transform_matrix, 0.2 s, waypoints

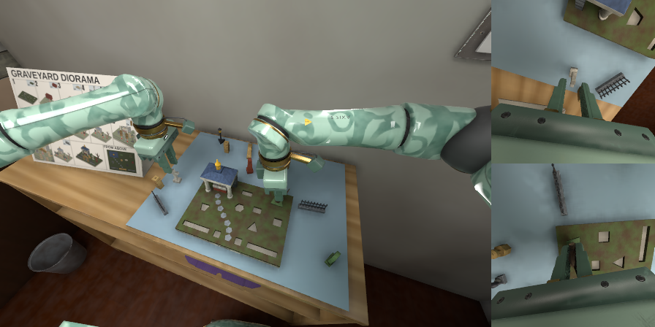R 455 -47 867, -4 -19 -98, -100 5 3, 11. L 502 267 888, 0 0 -100, -100 8 0, 24. Base. Camera 183 10 1281, 66 8 -74, 12 -99 0
right matrix: -0.046 -0.998 -0.043 0.455 -0.980 0.053 -0.193 -0.047 0.195 0.033 -0.980 0.867; gripper: 0.011
left matrix: -0.082 -0.997 0.002 0.502 -0.997 0.082 -0.003 0.267 0.003 -0.002 -1.000 0.888; gripper: 0.024
base: 0.000 0.000 0.000

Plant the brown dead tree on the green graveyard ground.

right matrix: -0.049 -0.998 -0.044 0.455 -0.980 0.057 -0.190 -0.047 0.192 0.033 -0.981 0.865; gripper: 0.021
left matrix: -0.084 -0.996 0.003 0.501 -0.996 0.084 0.002 0.267 -0.003 -0.003 -1.000 0.889
